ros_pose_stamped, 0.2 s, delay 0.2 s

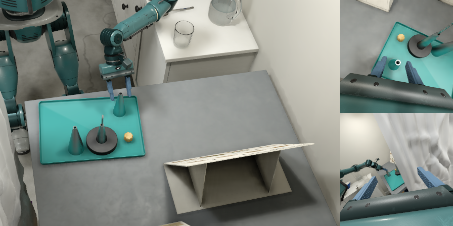R 358 -324 290, 57 82 -7, 80 -57 -17, 110. L 483 231 105, 57 1 -82, 1 -100 0, 52. Base. Camera 1453 -144 1530, -49 30 -82, 35 93 13
right_pose: {position: {x: 0.3583, y: -0.3243, z: 0.2902}, orientation: {x: -0.676, y: -0.281, z: -0.574, w: 0.368}}
right_gripper: {position: 0.1100}
left_pose: {position: {x: 0.4833, y: 0.2306, z: 0.1054}, orientation: {x: -0.954, y: -0.004, z: -0.301, w: 0.004}}
left_gripper: {position: 0.0519}
base: {forward: 0.0000, left: 0.0000, turn_left: 0.000}

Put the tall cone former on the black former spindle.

left_pose: {position: {x: 0.4834, y: 0.2298, z: 0.0807}, orientation: {x: -0.954, y: -0.004, z: -0.301, w: 0.003}}
base: {forward: -0.0001, left: 0.0001, turn_left: 0.000}
